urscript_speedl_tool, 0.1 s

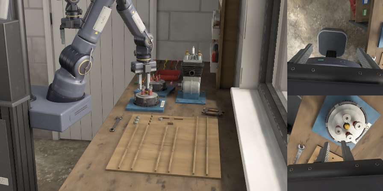R 1 551 1817, 0 100 0, 88 0 47, 29. L -347 377 1996, 0 100 0, 94 0 -33, 110. Base. Camera 668, 0 31 95, 100 0 0

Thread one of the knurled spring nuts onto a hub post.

speedl(in_tool([-0.183, -0.147, 0.051, 0.02, -0.01, -0.11]), a=5) # right
rq_move(188) # right
speedl(in_tool([0.000, 0.000, 0.000, 0.00, 0.00, 0.00]), a=5) # left
rq_move(0) # left
set_base([0.000, 0.000, 0.00])
